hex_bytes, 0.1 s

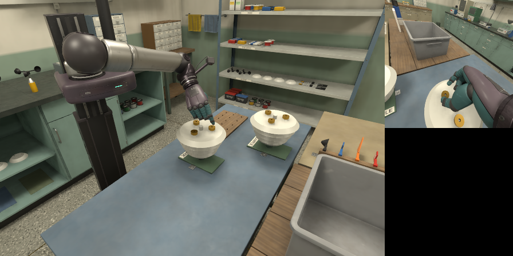R 60 380 698, 43 90 -1, 6 -4 -100, 20, tips 15 22 124, 15 71 125, 7 43 74, -10 40 66, -21 39 60. Base. Camera 577, -1 51 86, 100 3 0

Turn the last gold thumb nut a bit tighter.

7FA80080385C81372CCBE800800800800800800800800800800800800800800800800800800
